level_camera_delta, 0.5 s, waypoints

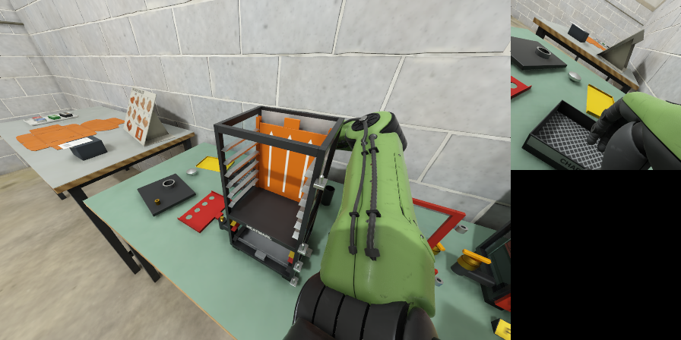R 12 427 635, -24 97 9, -83 -25 50, 29, tips 15 25 124, 24 69 125, 6 69 125, -10 41 66. Base. Head -46 34. Camera 1215, 0 55 83, 100 0 0

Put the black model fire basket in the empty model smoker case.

R502550501521502486501t500500500i500500500m500500500r500500500 B500500500
